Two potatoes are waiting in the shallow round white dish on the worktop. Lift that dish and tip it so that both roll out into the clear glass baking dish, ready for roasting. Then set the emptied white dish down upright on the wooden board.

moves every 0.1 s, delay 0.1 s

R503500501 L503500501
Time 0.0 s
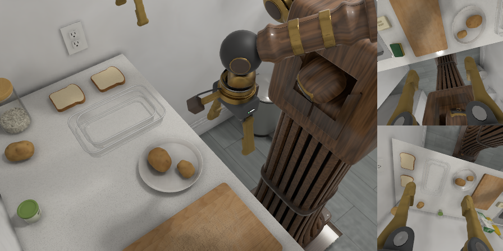C551 R463628448500600500558499419100e541553458 L523645362500600500442501581100e597561356

R502502498500498501500
R501508492500496502500
R502520483501492504500
R504532473501488507500
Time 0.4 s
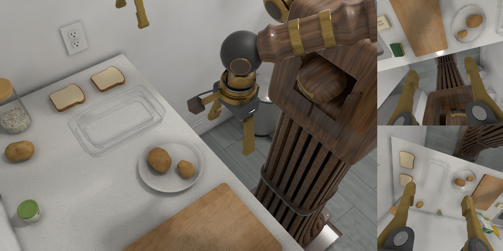C551 R463629447499600500560500420100e541553457 L523645362500600500442500581100e597561356

R507542466501484509500
R511549462501481511500
R516553463501480511500
R521555465502479512460
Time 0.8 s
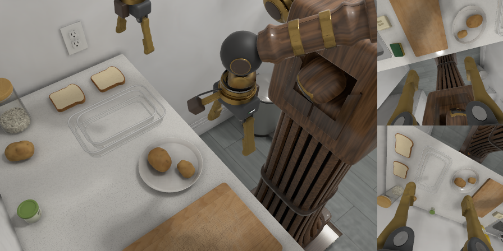C551 R465643436489599500573508432100e542553453 L523645362500600500442500581100e597561356

R525556468502478512460
R528556470501478512460
R531556473501478512460
R533555476501478512463
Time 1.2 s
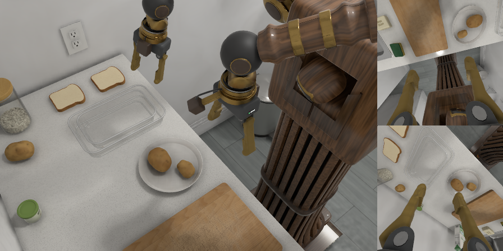C551 R472662424477597499586520452051e542555446 L523645362500600500442500581100e597561356

R535554480501478512500
R536553482501478512500
R537551484501478512500
R537550486501478512500
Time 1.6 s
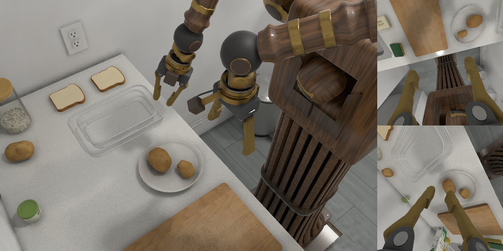C551 R483680417465593493591533475024e540560436 L523645362500600500442500581100e597561356

R537548488501478512500
R537546490501478511500e485549452
R535544492501478511500e480551460
R533542494501478512500e475553468
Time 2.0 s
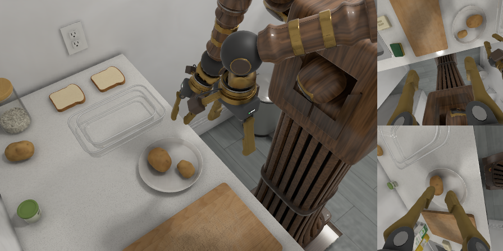C551 R494696413456588485589545498024e539571420 L523645362500600500442500581100e597561356

R530539496501478512500e472555475
R527536496501478512500e472556481 L501499501
R524533497501478512500e469555489
R520530498501478512500e469554495
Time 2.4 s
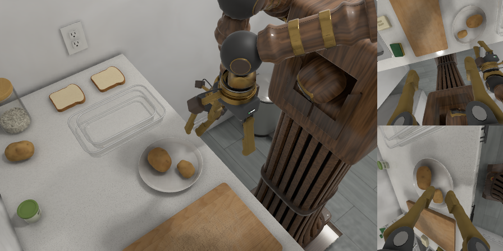C551 R504709411449582475580556521024e532588410 L523645362500600500442500581100e597561356

R515525500501479511500e469546502
R511520500501481510500e473539506
R507514501501485509500e478529508
R504510501501489507500e482518509
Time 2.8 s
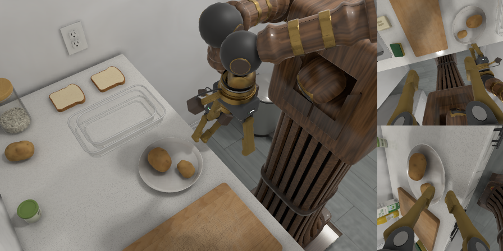C551 R508717411447577464566564539024e523605408 L522645362500600500442500581100e597561356

R502506501500493504500
hold
hold
hold
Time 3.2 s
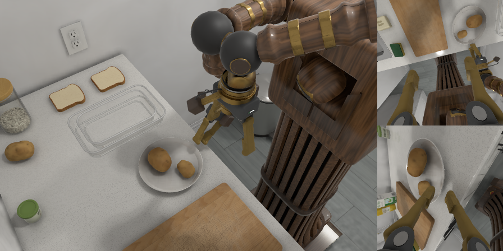C551 R508719411446574460560567544024e518611410 L522645362500600500442500581100e597561356

hold
hold
R502500502
R503500503
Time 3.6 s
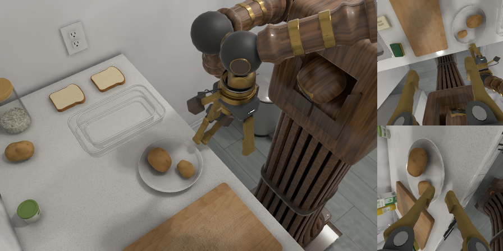C551 R508719411446574460560567544024e518611410 L522645362500600500442500581100e597561356

hold
hold
hold
hold
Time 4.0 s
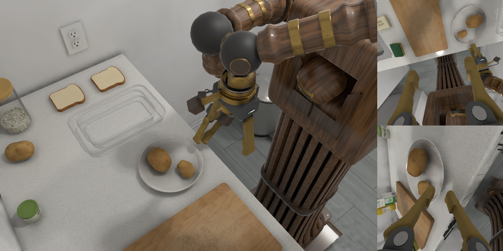C551 R508719411446574460560567544024e518611410 L522645362500600500442500581100e597561356

R498506498
R494512494500500500495
R489517491
R486519489
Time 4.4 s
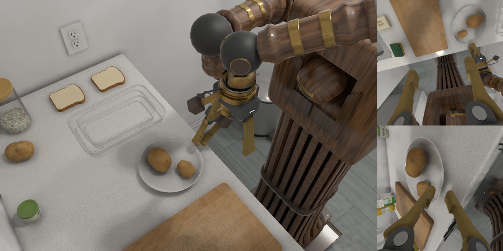C551 R507722410447574460560567544020e518612410 L523645362500600500442500581100e597561356

R486517489
R488514491
R491509493
R494505496501500499500
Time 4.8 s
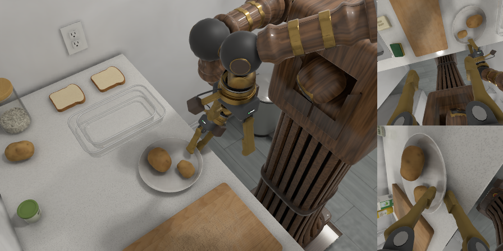C551 R502727406447574460560567544019e517615410 L522645362500600500442500581100e597561356

R497502498501500500500
R499501499500500501481
R499500499499500502500
R499500499498500503500
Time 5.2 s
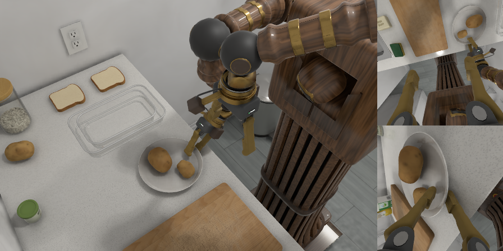C551 R501728405446574460560567545010e517616410 L523645362500600500442500581100e597561356

R500499500496500504500
R502498501495500507500
R501496501492500510500
R501494500491500513500e497521500
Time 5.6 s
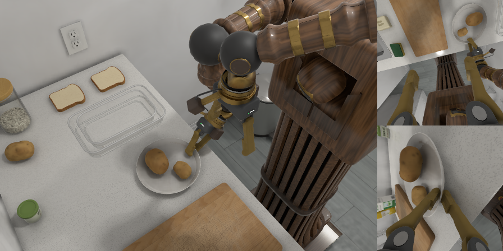C551 R500728405442570457556572542003e517618410 L522645362500600500442500581100e597561356

R501488500491500511500e498514501
R502482501493500509500e498503502
R501475501e499487502
R502471501e495477507
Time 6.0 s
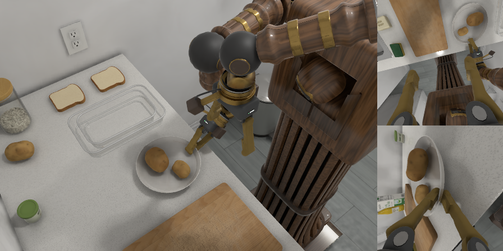C551 R500724404436560452548580536003e517624409 L522645362501600500442500581100e597561356

R502472501e493476511
R502477501e491479513
R502485501e492486511
hold
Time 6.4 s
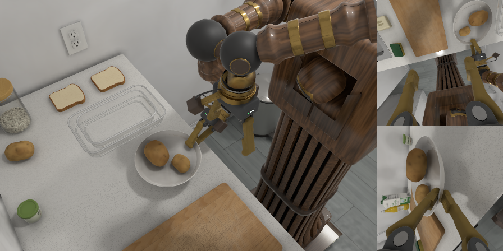C551 R500716404435559452547581535003e515617412 L522645362500600500442500581100e597561356

hold
hold
hold
R502498501498500502500
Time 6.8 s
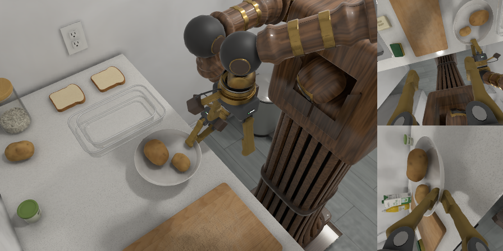C551 R500715404435558451547581535003e514615413 L522645362501600500442500581100e597561356

R501498502498500503500
R499497504
R496495508
R489493519
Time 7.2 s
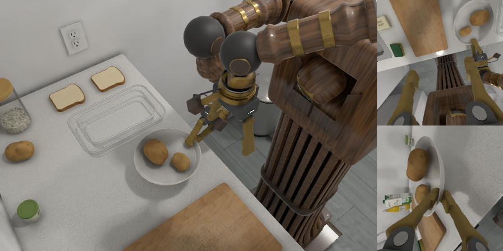C551 R500715405434557451546582534003e514616413 L522645362500600500442500581100e597561356

R481490531498501503500
R474489545
R471488554e476492531
R473488562499502502500e475493535
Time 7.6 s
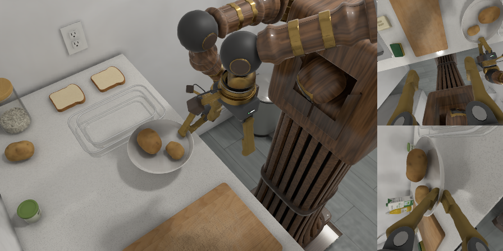C551 R493713415434556450545583534003e510615418 L522645362500600500442500581100e597561356

R477489566e475496537
R482491569e477501536
R486493571499502502500e478506537
R491496573e480512538
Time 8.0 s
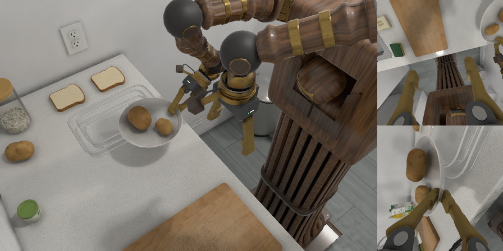C551 R485710436433556451546583533003e502615430 L522645362500600500442500581100e597561356

R495497574e483515538 Le484512493
R500499571500502501500e485516536
R503499565501502500500e490513531 Le484511493
R505497550503502497500e495501515
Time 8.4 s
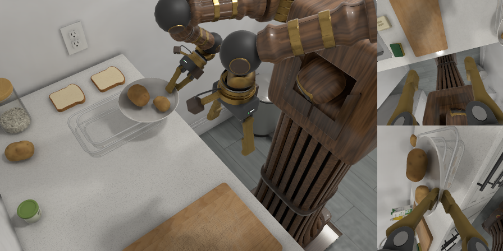C551 R483709459433557452546582532003e495621445 L522645362500600500442500581100e597562356

R505492533505501494500e501486496
R504487517507500491500e508472477
R503484507509500489500e514463465 Le484511494
R501483502509500488500e518460459
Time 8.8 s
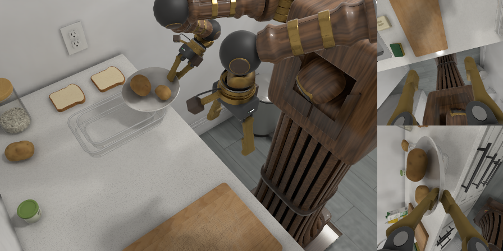C551 R484707469439566457554575537003e494621449 L522645362501600500442501581100e597562356

R500482500509500488500e521460458
R499483499509500488500e524462459
R497481499509500488500
R496481498509500488500
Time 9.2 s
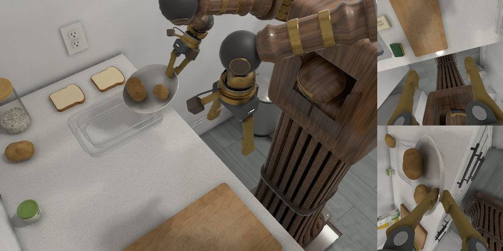C551 R483703469451580465566560545003e499609438 L522645362501600500442500581100e597561356

R494480497509500488500
R493479496510500488500
R492478495510500487500
R490477493510500487500
